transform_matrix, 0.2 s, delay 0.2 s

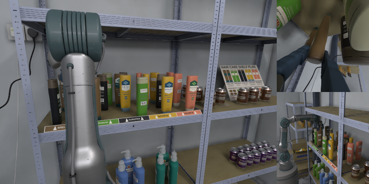R 566 119 1226, 46 50 -74, -74 67 0, 38. Base. Camera -301 -26 1333, 93 -29 -22, -29 -96 1
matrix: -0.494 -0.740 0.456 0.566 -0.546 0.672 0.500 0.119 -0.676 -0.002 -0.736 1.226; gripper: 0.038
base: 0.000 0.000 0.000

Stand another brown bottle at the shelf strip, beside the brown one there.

matrix: -0.637 -0.495 0.591 0.562 -0.372 0.869 0.328 0.083 -0.675 -0.011 -0.738 1.228; gripper: 0.029
